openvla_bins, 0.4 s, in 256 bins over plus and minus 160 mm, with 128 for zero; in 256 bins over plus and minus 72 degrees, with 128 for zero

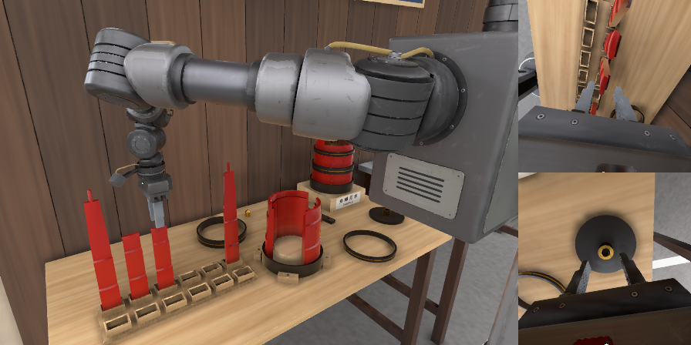R 523 113 1296, 0 94 34, 84 -19 51, 54. L -263 120 828, 0 94 35, -55 -29 78, 35. Base. Camera 631, 0 -94 -35

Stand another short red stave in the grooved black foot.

128 128 128 128 128 128 125 128 156 138 128 128 128 81 128 128 128
